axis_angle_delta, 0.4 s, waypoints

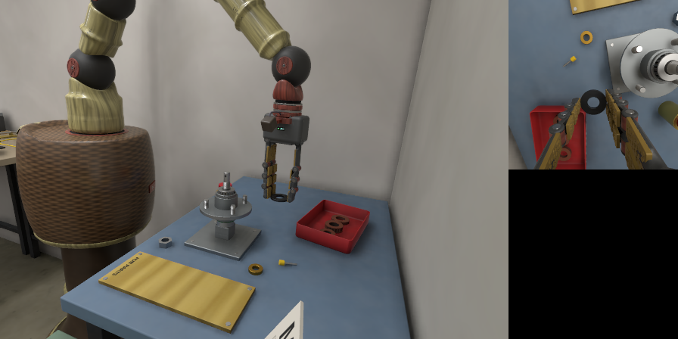R 608 -304 143, 0 0 -100, -86 51 0, 42. Base. Camera 522 -939 378, 3 96 -28, 100 -2 6

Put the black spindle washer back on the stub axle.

position: -6.0 1.1 7.0; rotation: 0.00 0.03 1.00 10.2; gripper: 3.3
base: 0.0 0.1 0.0
